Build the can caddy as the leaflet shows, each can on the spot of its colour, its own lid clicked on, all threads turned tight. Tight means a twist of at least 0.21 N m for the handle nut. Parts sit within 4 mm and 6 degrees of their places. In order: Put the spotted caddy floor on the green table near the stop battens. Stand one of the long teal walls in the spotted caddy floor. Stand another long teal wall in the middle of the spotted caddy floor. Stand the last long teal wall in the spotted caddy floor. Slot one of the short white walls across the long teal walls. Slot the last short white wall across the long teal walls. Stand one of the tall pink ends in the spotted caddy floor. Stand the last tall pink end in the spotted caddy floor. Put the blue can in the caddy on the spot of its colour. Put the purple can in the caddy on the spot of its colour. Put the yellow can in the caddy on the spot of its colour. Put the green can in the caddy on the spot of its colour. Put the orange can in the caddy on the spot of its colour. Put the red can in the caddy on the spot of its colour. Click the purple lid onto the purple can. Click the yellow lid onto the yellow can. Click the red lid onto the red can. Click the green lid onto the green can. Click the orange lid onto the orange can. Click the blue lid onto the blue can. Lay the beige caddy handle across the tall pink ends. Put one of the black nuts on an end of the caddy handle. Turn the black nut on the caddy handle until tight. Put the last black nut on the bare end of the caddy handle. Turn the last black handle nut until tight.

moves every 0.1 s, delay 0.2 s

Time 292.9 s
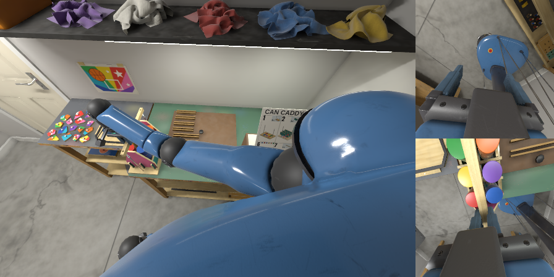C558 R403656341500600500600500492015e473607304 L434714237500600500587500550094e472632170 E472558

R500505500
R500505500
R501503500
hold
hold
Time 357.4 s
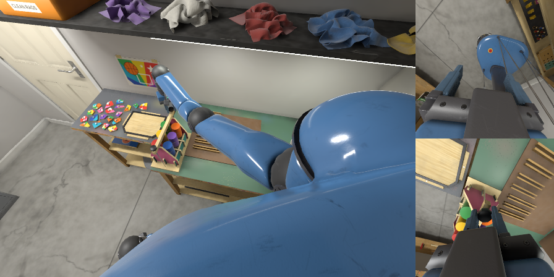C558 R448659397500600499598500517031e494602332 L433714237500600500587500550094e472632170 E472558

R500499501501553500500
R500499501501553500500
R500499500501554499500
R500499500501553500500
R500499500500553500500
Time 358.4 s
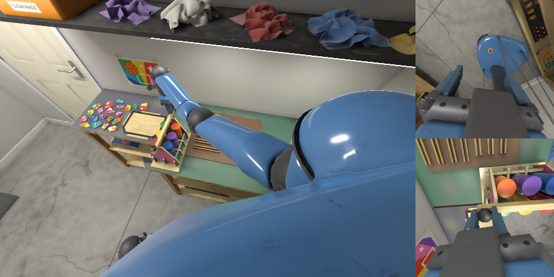C558 R448659397500600500479500402031e494602331 L433714236500600500587500550094e472632170 E472558

R500500499500467500500
R501499500500450500500
R501500500500447500500
R500500500500447500500
R500500500500446499500
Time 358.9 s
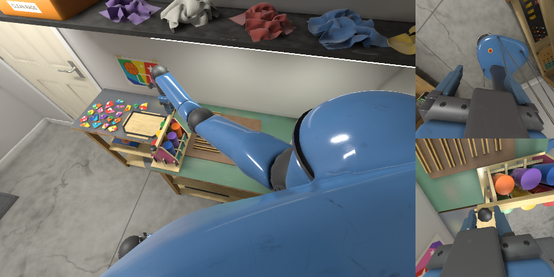C558 R448658397500600500486500401041e494602332 L433714237500600500587500550094e472632170 E472558

R500500500500446499500
R500500499499447500500
R500500499499447500500
R500500500500447500500
R500500500500447500500
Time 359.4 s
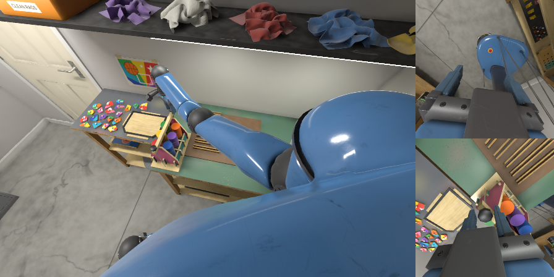C558 R448659397500600500578500437041e494602332 L434714237500600500587500550094e472632170 E472558

R500500500500447500500
R500499500500447500500
R501499500500447499500
R501500500500447499500
R500500500499447500500
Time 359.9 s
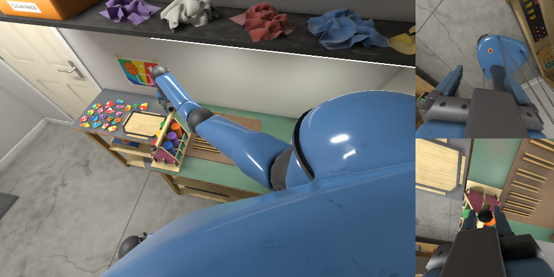C558 R448659397500600501594500534041e494602331 L433714237500600500587500550094e472632170 E472558

R500500500499446500500
R500499500500446500500
R500499499500447500500
R500500499500447500500
R500500500500447500500
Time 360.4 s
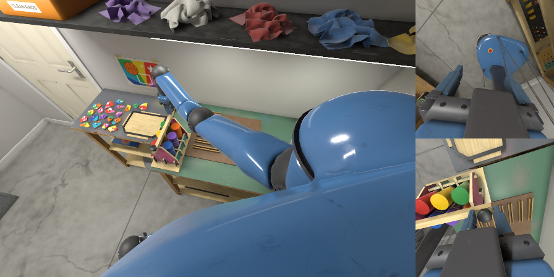C558 R448659397500600500519500598041e494602332 L433714236500600500587500550094e472632170 E472558

R500500500500447500500
R500500500500447500500
R500500500500447500500
R500499500500447499500
R500499500500447499485
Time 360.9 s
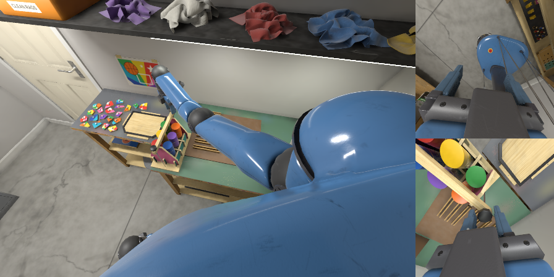C558 R448659397500600500420500559041e494602332 L433714237500600500587500550094e472632170 E472558

R500500500500446500500
R500500500500450500500
R500499500500470500500
R500499500500490500500
hold
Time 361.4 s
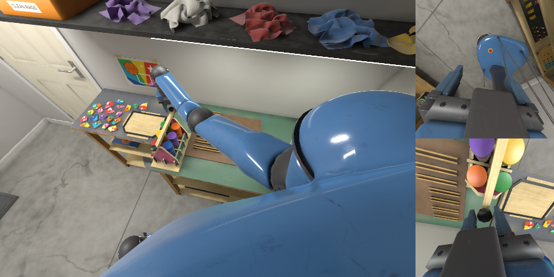C558 R448659397501600501404501473041e494602332 L434714237500600500587500550094e472632170 E472558

hold
R500499500500500500494
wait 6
R500498499500523500500
R500498499500546501500
R500498499500553501500
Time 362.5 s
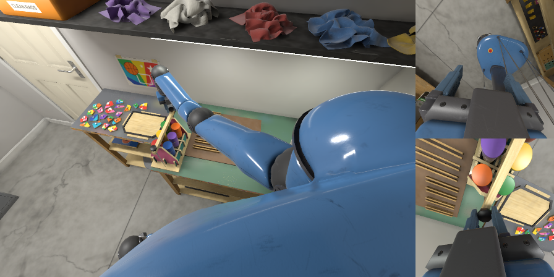C558 R448659397501600501405501470031e494602331 L433714236500600500587500550094e472632170 E472558

R500498500500553500500
R499498500501553500500
R499498500501553501500
R499498500501553501500
R499498500501553501500
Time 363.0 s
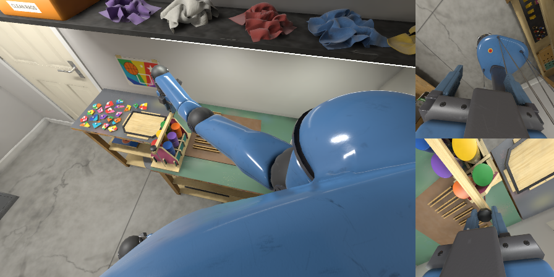C558 R448659397501600500431500572031e494602332 L433714236500600500587500550094e472632170 E472558

R499498500501554501500
R499498500501554500500
R499498500501553500500
R499498500501551500500
R499498500501538500500
